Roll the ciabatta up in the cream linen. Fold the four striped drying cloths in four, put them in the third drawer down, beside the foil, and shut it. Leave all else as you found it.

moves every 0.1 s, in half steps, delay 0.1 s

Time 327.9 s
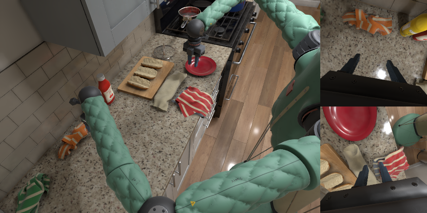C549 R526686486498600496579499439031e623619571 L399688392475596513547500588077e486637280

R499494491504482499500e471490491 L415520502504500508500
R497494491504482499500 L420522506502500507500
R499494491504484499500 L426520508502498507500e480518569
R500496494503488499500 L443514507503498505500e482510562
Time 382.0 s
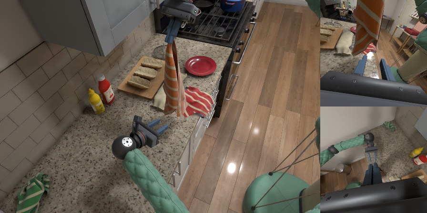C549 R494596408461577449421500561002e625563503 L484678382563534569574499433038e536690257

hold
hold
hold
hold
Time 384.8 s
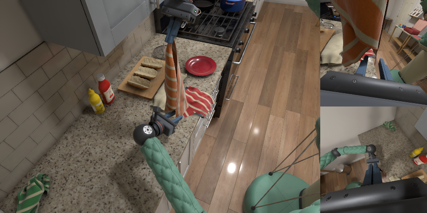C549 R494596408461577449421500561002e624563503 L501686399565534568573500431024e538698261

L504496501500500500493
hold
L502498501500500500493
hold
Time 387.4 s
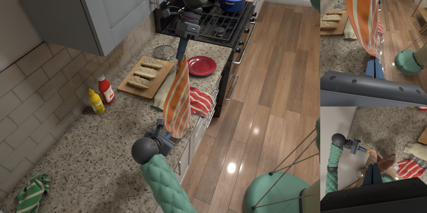C549 R504618411472586458481538591002e627560503 L488679365529569567580520444002e544678231

R518528504492528479500e478516497 L487480462490494518500
R518528502494526479500e473528504 L489480463492494518500
R516526501494526479500 L488480465489492520500
R515526500495530484500 L488480467488490517500
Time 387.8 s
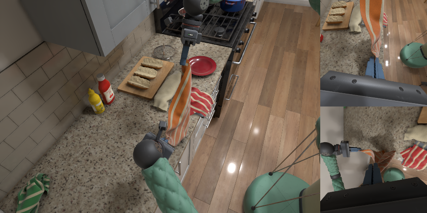C549 R507625411477588459507543590002e626562503 L485675357516576562580527446002e546672224

R515526499497532489500e487506496 L489478467487490513500
R517526499497532491500e487514502 L489476467487490513500
R514526502496532492500e489504494 L491476470487492513500
R515528500498534493500e491490482 L491476470486492512500
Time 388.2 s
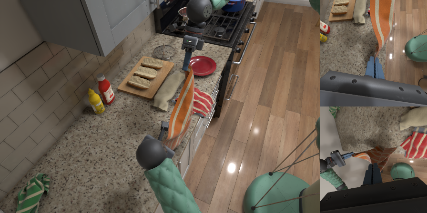C549 R510632411475589462532544584002e627561503 L482671350504583556581530449002e548666220

R515526499499534491500 L491472470486490512500
R515526499499534491500e486494485 L491472468486490512500
R515524499499532491500e483506493 L491472470486490512500
R516524501497532491500 L491472474486490510500
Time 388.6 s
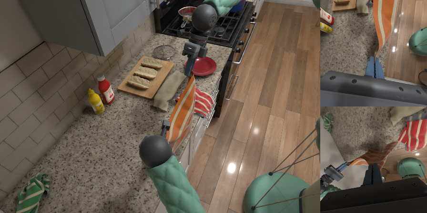C549 R512638410472590468554542572002e628557501 L479666342493588546582532452002e548661218

R516526501497534491500 L491470474488492511500
R517526499499534491500e483492480 L494468473487492513500
R516526497499534491500e478506489 L494468473486490512500
R518524497499534491500e479502487 L493466477486490512500
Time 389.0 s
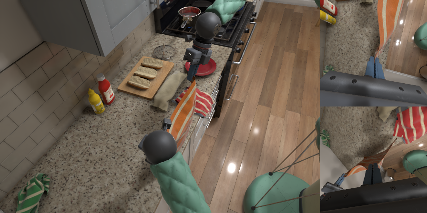C549 R516645409471592475576539552002e628554498 L477659335481592535582535454002e548657217

R517524499496532492500e479502487 L494468479486490512500
R515522499496530492500e476510490 L495468482487492513500
R516522497498530493500e475508486 L497470484488492511500
R513516498500524494500e477508486 L498474487491492508500
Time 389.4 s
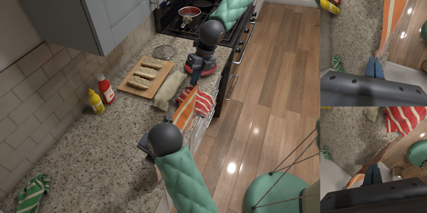C549 R518650409471593479587535535002e627553495 L475654332472592526582537456002e548652217

R509508499499516496500e479512493 L501482492494496506500
R506504500 L501488496497498503500
hold
hold
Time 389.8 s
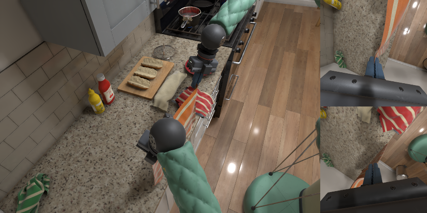C549 R519652408471594481590534528002e626553495 L474652330469592522582538457002e547651217

hold
hold
hold
hold
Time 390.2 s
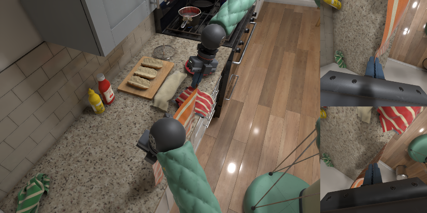C549 R519652408471594481590534529002e626553495 L474652330469592522582538457002e547651217

hold
hold
hold
hold
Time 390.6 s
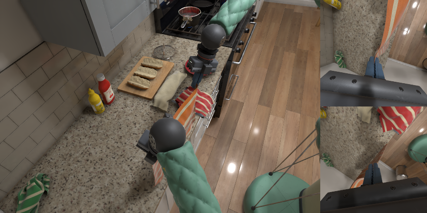C549 R519652408471594481590534529002e626553495 L474652330469592522582538457002e547651217

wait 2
Re481522507
Re475544526
R504498501e471562537 L503496503
Re471568539
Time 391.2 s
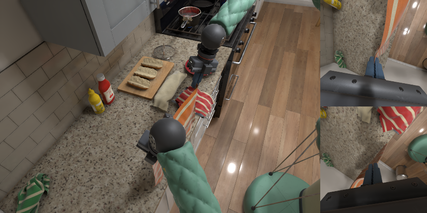C549 R519652408471594481590533529002e625559500 L474652330469592522582538457002e547651217

Re469572536
Re471570533
Re469572530
Re470572528
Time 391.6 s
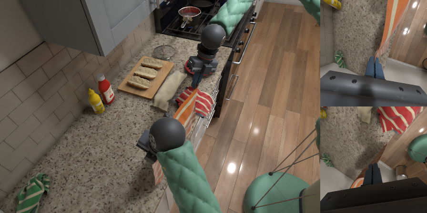C549 R519652408471594481590533529002e621572508 L474652330469592522582538457002e548651217

Re471576526
Re472574522
Re471576520
Re471578518
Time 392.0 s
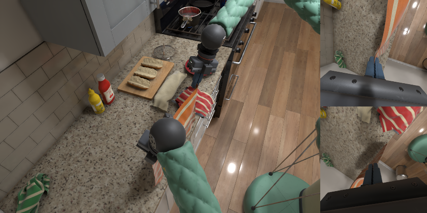C549 R519652408471594481590533529002e618587514 L474652330469592522582538457002e548651217

Re472576514
Re472576510
Re472576508
Re472576503
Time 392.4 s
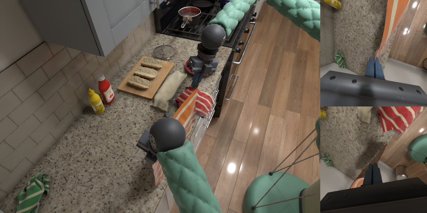C549 R519652408471594481590534529002e614602518 L474652330469592522582538457002e548651217

Re475576505
Re479558500
hold
hold
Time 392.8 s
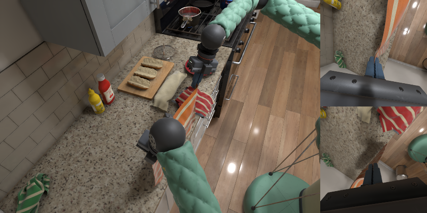C549 R519652408471594481590533529002e611612519 L474652330469592522582538457002e548651217

hold
hold
hold
hold
hold
